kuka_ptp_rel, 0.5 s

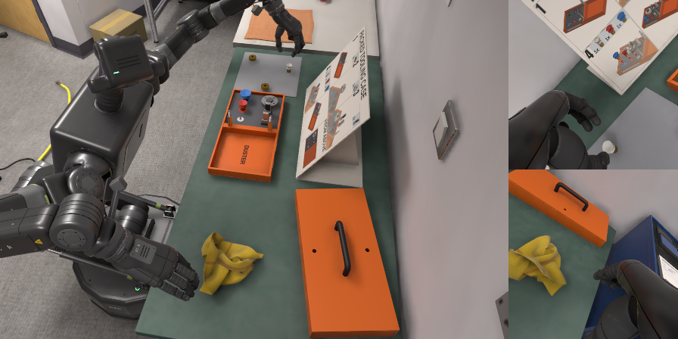R joints 61 127 -17 123 118 -62 18, 388 -403 150, 0 0 -100, 100 0 0, 96, tips 15 -12 123, 21 106 124, 4 106 125, -13 107 122, -28 104 102. L joints 105 79 -53 84 93 -86 -10, 538 506 102, -1 0 -100, -96 26 1, 36, tips 15 -21 125, 24 -72 126, 6 -72 125, -10 -40 66, -21 -39 59. Torso joints 83. Base. Camera 614 -693 862, -10 64 -77, 99 16 0

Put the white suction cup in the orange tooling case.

L: PTP_REL {A1 -1.31, A2 -0.09, A3 -0.30, A4 -1.99, A5 0.16, A6 1.53, A7 -2.16}
